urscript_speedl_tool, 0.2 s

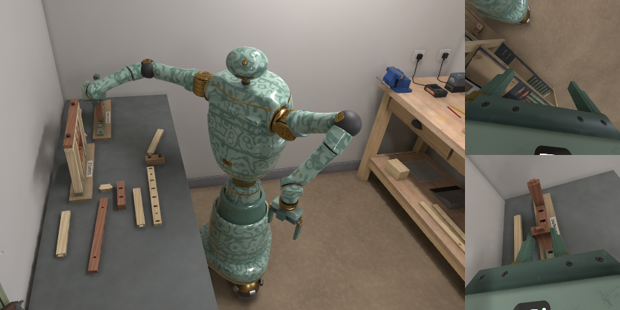R -633 1004 1765, -19 64 74, 97 0 24, 31. L 270 1094 1017, 0 100 0, 75 0 -66, 110. Base. Camera 2021, 4 60 80, 100 -7 0

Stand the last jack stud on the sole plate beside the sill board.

speedl(in_tool([-0.023, -0.003, 0.018, 0.00, 0.00, 0.00]), a=5) # right
rq_move(255) # right
speedl(in_tool([0.000, 0.000, 0.000, 0.00, 0.00, 0.00]), a=5) # left
rq_move(0) # left
set_base([0.000, 0.000, 0.00])
